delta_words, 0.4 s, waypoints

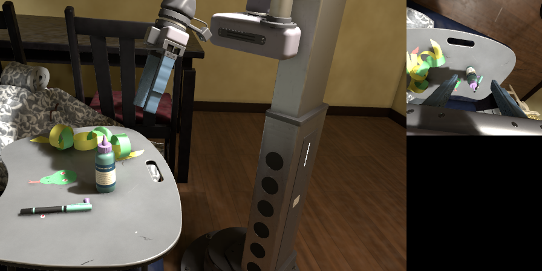R -106 276 743, -26 91 -33, 39 -21 -90, 85. Camera 1108, 3 42 91, 100 -8 0

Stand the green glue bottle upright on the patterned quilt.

R left 26 down 44 near 1 tipaway 1 ccw 17 tipleft 12 close 9
